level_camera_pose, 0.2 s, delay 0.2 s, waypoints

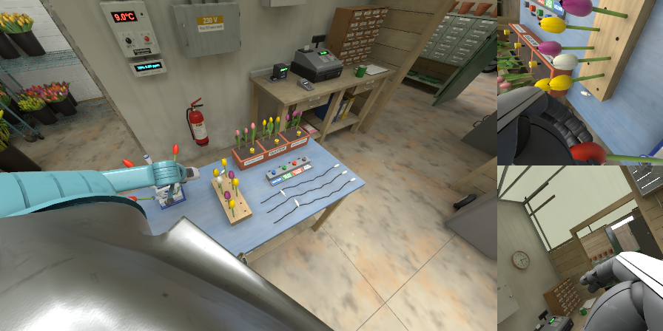R 361 -78 179, -33 22 92, 88 -28 38, 96, tips 15 -12 123, 21 106 124, 4 106 125. L -272 562 421, -58 72 37, -76 -33 -56, 20, tips 15 -28 124, 21 -62 126, 4 -64 125. Base. Head 34 49. Camera 777, 0 75 66, 100 0 0
R590481295467522592588472538096t500500500i500500500m500500500 L432640355442572537424467444020t500500500i500500500m500500500 B500500500 E500500

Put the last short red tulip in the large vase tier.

R590480295467522592588473538096 L432640355442572537424467444024t500503500i500498500m500497500 B500500499 E499500
